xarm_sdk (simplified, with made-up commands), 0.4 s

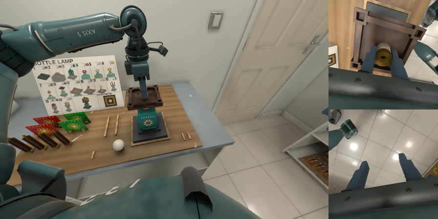R 379 -361 271, 0 1 -100, 88 -47 0, 63. L 441 168 240, 0 0 -100, -90 -43 0, 29. Base. Head 12 43. Camera 111 17 476, 72 15 -68, 21 -98 0
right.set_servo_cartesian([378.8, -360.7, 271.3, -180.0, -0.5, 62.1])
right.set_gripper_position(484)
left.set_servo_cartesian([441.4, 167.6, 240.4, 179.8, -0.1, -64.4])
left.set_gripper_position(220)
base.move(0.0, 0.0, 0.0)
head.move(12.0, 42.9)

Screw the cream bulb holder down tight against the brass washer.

right.set_servo_cartesian([378.6, -360.7, 271.3, -180.0, -0.5, 62.0])
left.set_servo_cartesian([441.4, 168.5, 240.4, 180.1, 0.1, -113.1])
left.set_gripper_position(2)
base.move(0.1, -0.2, 0.0)
